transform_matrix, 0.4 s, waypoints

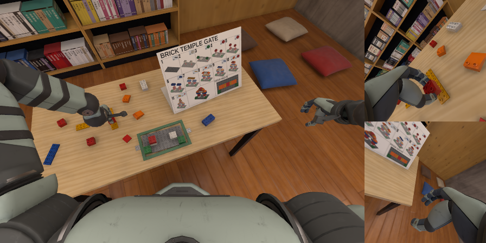R 390 -442 939, -2 0 -100, 98 -17 -2, 44, tips 13 11 104, 20 67 105, 5 68 105, -8 34 55. L 468 329 790, 0 1 -100, -87 -49 0, 26, tips 12 -20 104, 19 -58 105, 5 -59 105, -9 -36 47. Base. Head 0 62. Camera 116 0 1424, 47 0 -88, 0 -100 0
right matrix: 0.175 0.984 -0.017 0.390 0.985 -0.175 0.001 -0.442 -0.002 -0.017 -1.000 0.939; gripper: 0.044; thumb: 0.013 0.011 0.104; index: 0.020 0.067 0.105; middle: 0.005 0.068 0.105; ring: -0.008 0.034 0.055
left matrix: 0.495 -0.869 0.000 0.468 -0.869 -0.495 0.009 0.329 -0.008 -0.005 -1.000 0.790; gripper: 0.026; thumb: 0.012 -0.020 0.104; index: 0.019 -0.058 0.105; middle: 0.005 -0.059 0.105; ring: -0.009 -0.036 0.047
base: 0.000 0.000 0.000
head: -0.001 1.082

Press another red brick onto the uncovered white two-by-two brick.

right matrix: 0.175 0.984 -0.017 0.391 0.985 -0.175 0.002 -0.442 -0.001 -0.017 -1.000 0.939; index: 0.020 0.068 0.105; middle: 0.006 0.068 0.105
left matrix: 0.393 -0.920 0.001 0.438 -0.920 -0.393 0.012 0.182 -0.011 -0.006 -1.000 0.798; gripper: 0.012; thumb: 0.015 -0.044 0.096; index: 0.018 -0.045 0.101; middle: 0.005 -0.047 0.101
